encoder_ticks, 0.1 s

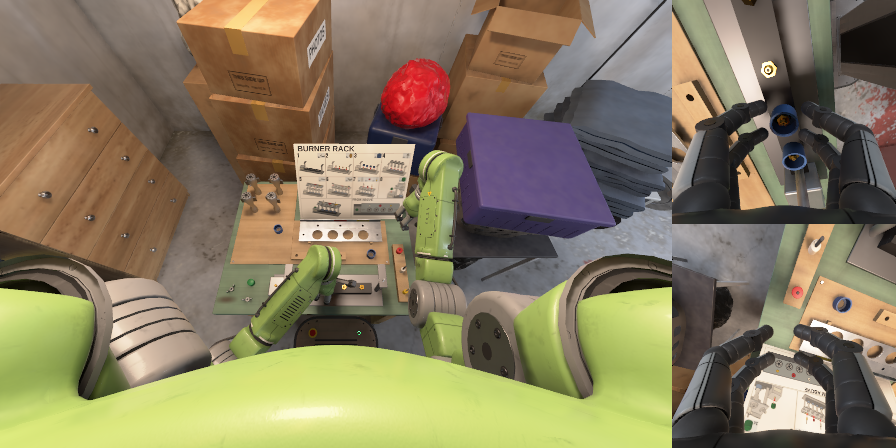R joints 7 -20 64 70 118 150 0, 455 -247 154, 0 0 -100, -35 94 0, 22, tips 19 -19 146, 18 19 147, -18 19 147, -18 -19 146. L joints -43 -33 33 105 131 132 158, 262 32 53, 0 0 -100, -96 27 0, 37, tips 18 27 146, 18 -27 146, -18 -27 146, -18 26 146. Torso joints 791. Base. Head 0 62. Camera 96 -1 813, 47 0 -88, 0 -100 0
2133,1815,2780,2840,3389,3758,2050,22,19,-19,146,18,19,147,-18,19,147,-18,-19,146,1563,1668,2420,3247,3541,3554,3851,37,18,27,146,18,-27,146,-18,-27,146,-18,26,146,791,0,0,2048,2047,2754

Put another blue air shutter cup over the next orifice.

2133,1815,2780,2840,3389,3758,2050,22,19,-18,146,18,19,147,-18,20,146,-18,-19,146,1563,1667,2422,3247,3540,3557,3850,36,18,26,146,18,-26,146,-18,-26,146,-18,26,146,791,0,0,2048,2046,2754
